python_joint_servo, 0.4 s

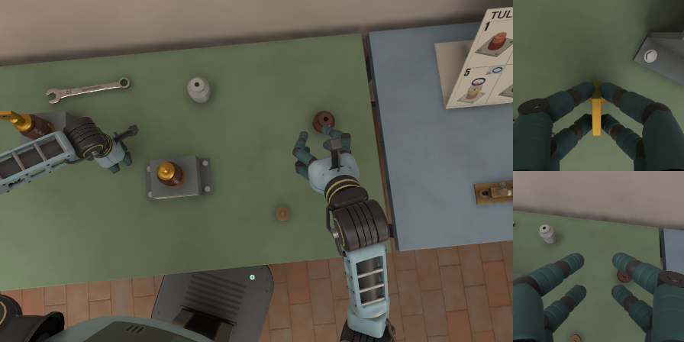R joints 20 25 -12 128 -142 88 -87, 518 -142 347, 63 39 -67, 53 -85 0, 26, tips 19 -21 131, 19 21 131, -19 21 131, -19 -21 131. L joints 40 63 -74 99 -117 65 -94, 404 318 51, 0 0 -100, -68 -74 0, 2, tips 18 7 131, 19 -11 131, -19 -11 131, -19 8 131. Torso joints 851. Base. Camera 332 -80 1127, 13 4 -99, 29 -96 0
right.servo_j([0.346, 0.442, -0.214, 2.226, -2.470, 1.528, -1.520])
right.gripper.move(0.026)
right.move_thumb(0.019, -0.021, 0.131)
right.move_index(0.019, 0.021, 0.131)
right.move_middle(-0.019, 0.021, 0.131)
right.move_ring(-0.019, -0.021, 0.131)
left.servo_j([0.705, 1.095, -1.292, 1.721, -2.050, 1.138, -1.638])
left.gripper.move(0.002)
left.move_thumb(0.018, 0.007, 0.131)
left.move_index(0.019, -0.011, 0.131)
left.move_middle(-0.019, -0.011, 0.131)
left.move_ring(-0.019, 0.008, 0.131)
torso.move(0.851)
base.move(0.000, 0.000, 0.000)

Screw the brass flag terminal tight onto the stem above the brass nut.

right.servo_j([0.346, 0.442, -0.213, 2.227, -2.470, 1.528, -1.520])
right.move_ring(-0.019, -0.020, 0.131)
left.servo_j([0.712, 1.110, -1.286, 1.743, -2.042, 1.152, -1.635])
left.gripper.move(0.000)
left.move_thumb(0.019, -0.022, 0.110)
left.move_index(0.019, 0.032, 0.093)
left.move_middle(-0.019, 0.033, 0.093)
left.move_ring(-0.019, -0.034, 0.093)
